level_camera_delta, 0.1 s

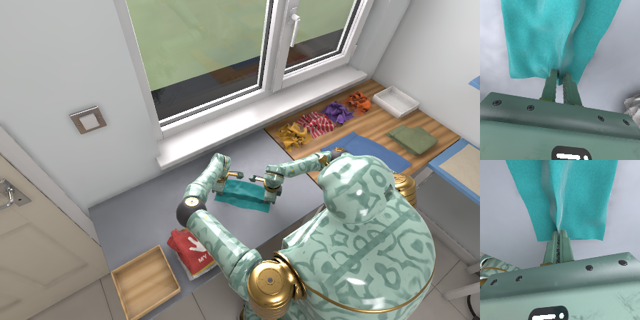R 174 1024 566, 0 100 0, 14 0 99, 2. L -39 1030 609, 0 100 -1, -20 -1 -98, 13. Base. Camera 1049, 4 79 61, 100 -5 0

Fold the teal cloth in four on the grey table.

R500497499493500501498 L501500500500499501500 B500500500
